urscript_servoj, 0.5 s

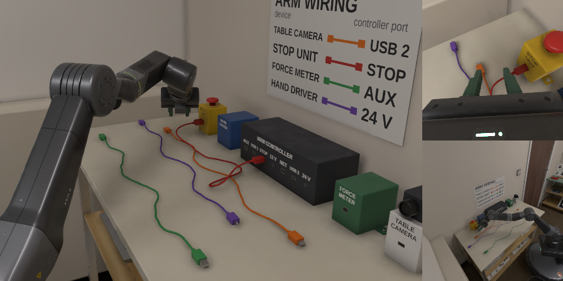R joints -7 55 30 22 53 -28, 891 110 82, 62 38 -68, 49 -87 -3, 40. Torso joints 185. Base. Camera -271 -520 473, 86 38 -35, 41 -91 0
servoj([-0.1241, 0.9545, 0.5193, 0.3810, 0.9292, -0.4906])
rq_move(163)
set_torso([0.185])
set_base([0.000, 0.000, 0.0000])

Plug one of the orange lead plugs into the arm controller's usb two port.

servoj([-0.1419, 1.0406, 0.4096, 0.4732, 1.0379, -0.6883])
set_base([0.000, 0.000, -0.0007])
